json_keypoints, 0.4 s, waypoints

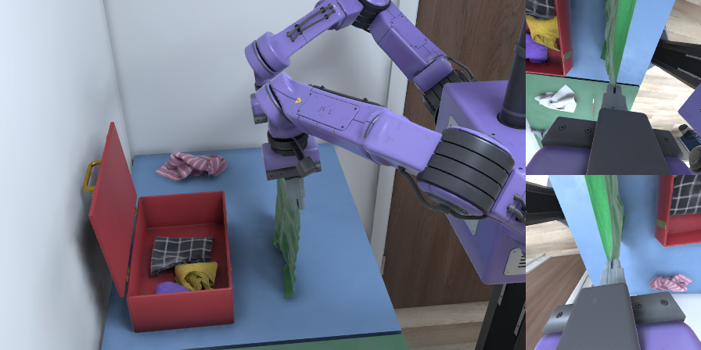R 456 -197 237, -12 -1 -99, 99 3 -12, 2. L 448 32 255, -12 0 -99, -99 -3 12, 2. Base. Camera 560 856 890, -5 -82 -57, -100 7 -2
{"right": {"points": [470.1, -196.2, 356.4, 444.5, -197.4, 238.6, 466.7, -196.8, 235.9]}, "left": {"points": [462.5, 32.3, 373.8, 437.0, 31.6, 256.0, 458.7, 32.2, 253.3]}, "base": [0.0, 0.0, 0.000]}

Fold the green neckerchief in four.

{"right": {"points": [449.7, -196.9, 321.2, 415.7, -198.2, 205.6, 437.0, -197.6, 201.4]}, "left": {"points": [441.7, 31.9, 338.8, 407.7, 30.8, 223.2, 429.7, 31.4, 218.9]}, "base": [-0.1, 0.0, 0.000]}
